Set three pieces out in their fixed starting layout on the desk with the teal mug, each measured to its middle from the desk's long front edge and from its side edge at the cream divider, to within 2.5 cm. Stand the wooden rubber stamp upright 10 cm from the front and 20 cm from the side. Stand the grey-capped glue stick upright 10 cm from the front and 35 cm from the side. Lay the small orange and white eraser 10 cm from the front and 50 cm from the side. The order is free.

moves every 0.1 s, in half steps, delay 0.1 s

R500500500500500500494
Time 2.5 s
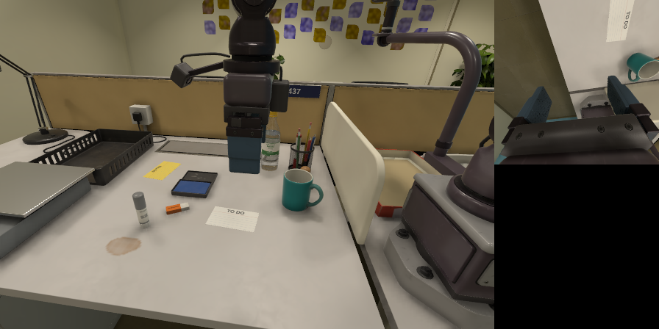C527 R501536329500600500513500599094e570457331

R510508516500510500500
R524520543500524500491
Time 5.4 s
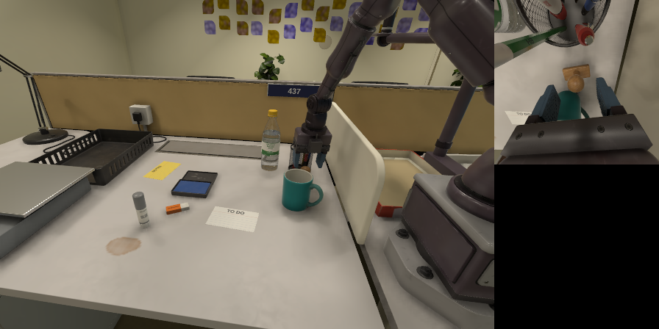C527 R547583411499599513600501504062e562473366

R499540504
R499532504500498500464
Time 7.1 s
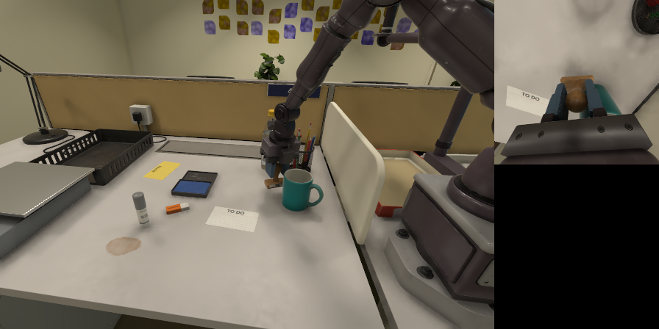C527 R520585399493599516591500542030e552477357

R444496395500446500500
R450496389500446500500
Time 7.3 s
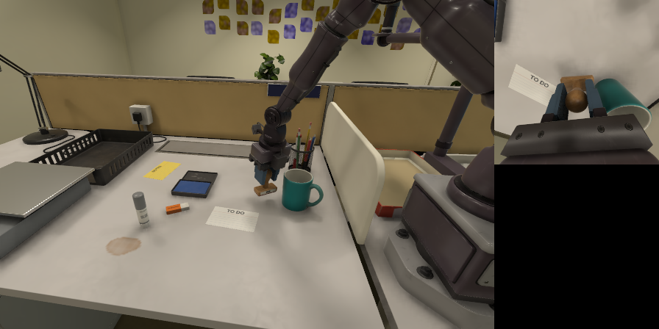C527 R512584389490599514582500558030e551476352

R455494388500446500500
R467494388500448500500
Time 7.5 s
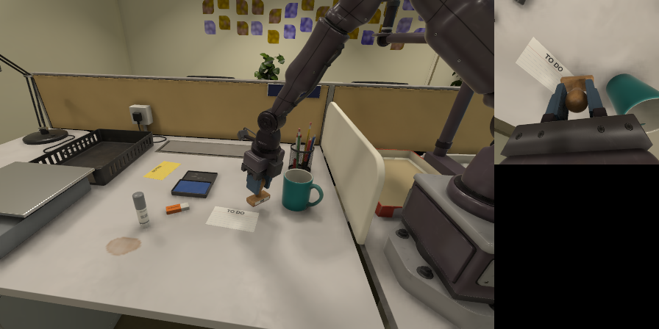C527 R507584377488598512568500573030e550475347

R485496387498452499500
R507498389498456499500
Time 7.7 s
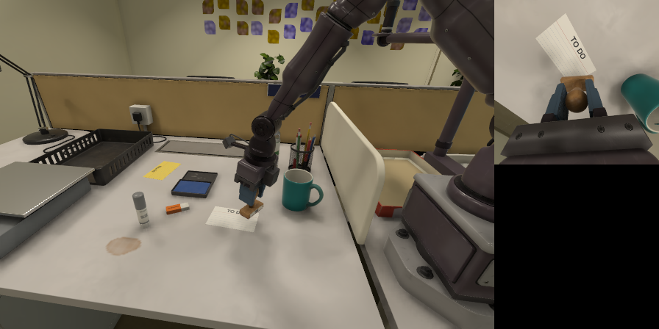C527 R503583365485598510552499585030e550474342

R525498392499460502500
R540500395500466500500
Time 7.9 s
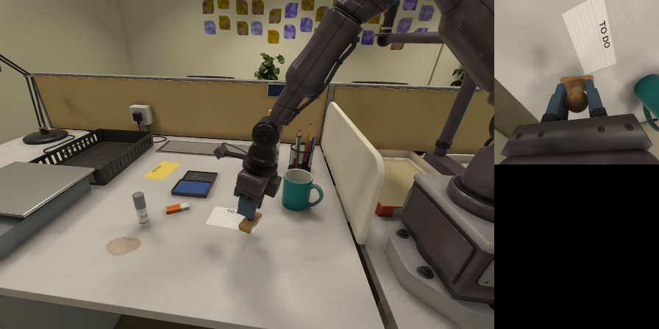C527 R503583353484599507537500593030e551473338

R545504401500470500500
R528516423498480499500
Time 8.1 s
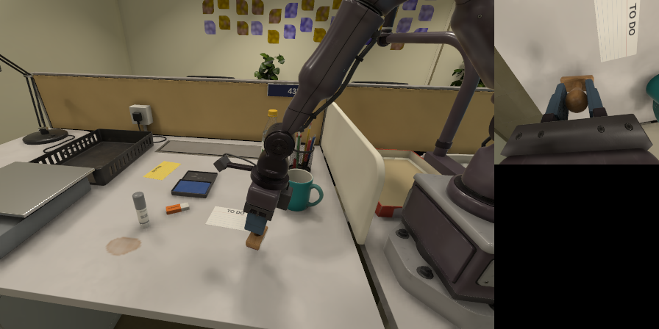C527 R507583341483598505524500597030e553470333

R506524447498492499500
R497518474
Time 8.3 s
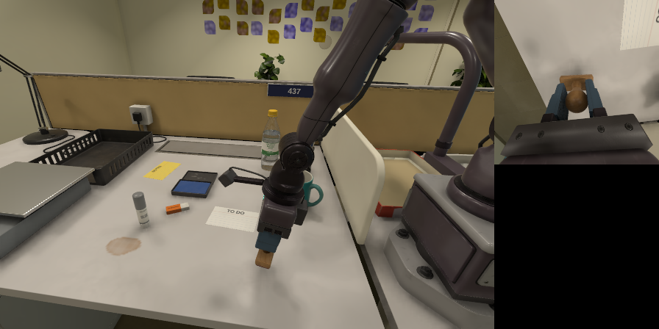C527 R511584332483598503515500599029e553470328

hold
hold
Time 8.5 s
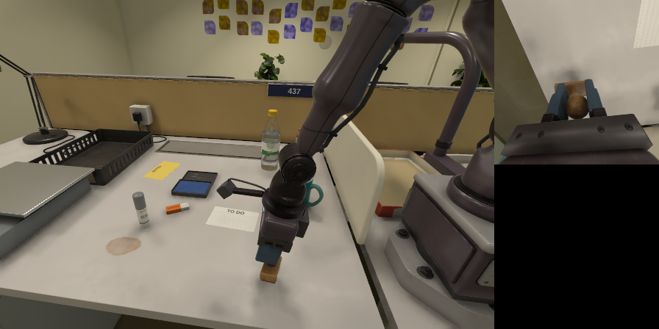C527 R510587329483598502515500599029e552471326

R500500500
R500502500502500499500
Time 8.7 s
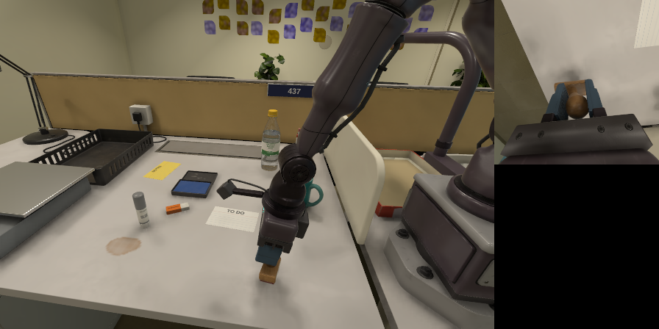C527 R510587329483598502515500599029e552471326

R497510503511500497500
R494518506522500496500
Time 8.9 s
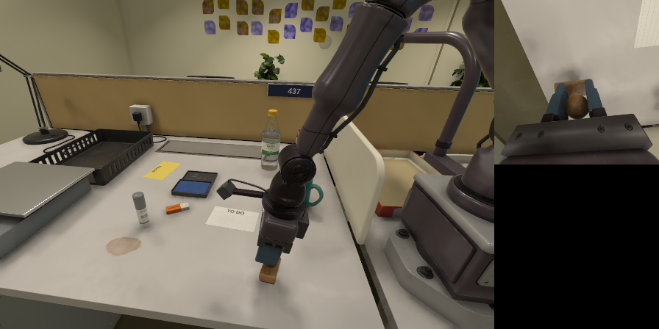C527 R510587329483599503515500599029e551472326

R493522508529500494500
R495524509529500494500
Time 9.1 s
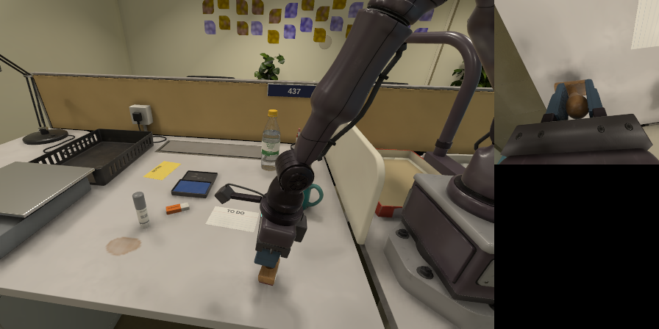C527 R510589329485598510515492599029e550474319

R496522505520500496500
R497518503509500499500
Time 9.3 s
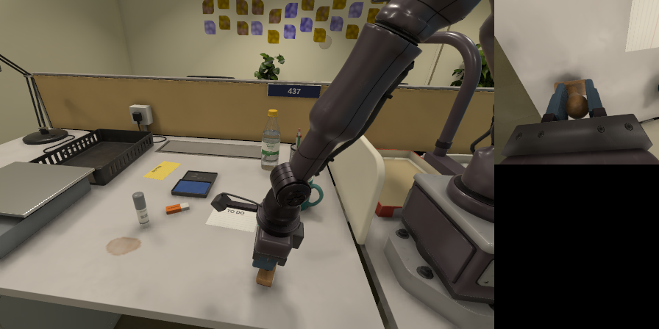C527 R509591330487597521514481597029e549478310

R498510501
R500504500502500501524
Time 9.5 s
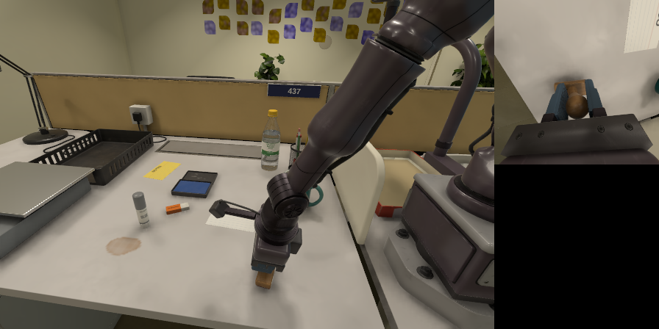C527 R509594331488596525514477596029e549481307

hold
hold
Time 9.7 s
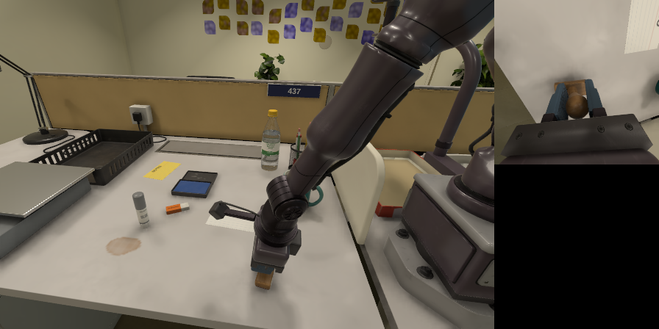C527 R509594331488596526514476596037e548482306

R500500500
hold
